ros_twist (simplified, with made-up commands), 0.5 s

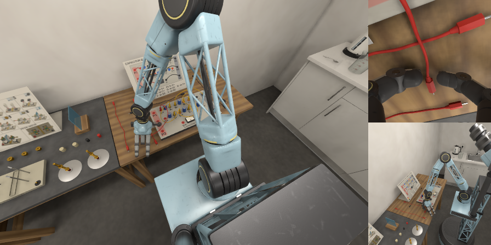R 485 230 8, 0 21 -98, -94 32 7, 19, tips 0 -22 158, 30 125 157, 0 20 160, -30 125 157. Base. Camera 5 173 789, 51 -24 -83, -43 -90 0

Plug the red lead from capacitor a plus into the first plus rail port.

twist: {linear: {x: 0.000, y: 0.002, z: -0.010}, angular: {x: 0.00, y: 0.00, z: 0.00}}
gripper: {position: 0.020}
thumb: {thumb_x: 0.000, thumb_y: 0.000, thumb_z: 0.000}
index: {index_x: 0.000, index_y: 0.000, index_z: 0.000}
middle: {middle_x: 0.000, middle_y: 0.000, middle_z: 0.000}
ring: {ring_x: 0.000, ring_y: 0.000, ring_z: 0.000}
cmd_vel: {linear: {x: 0.000, y: 0.000}, angular: {z: 0.000}}
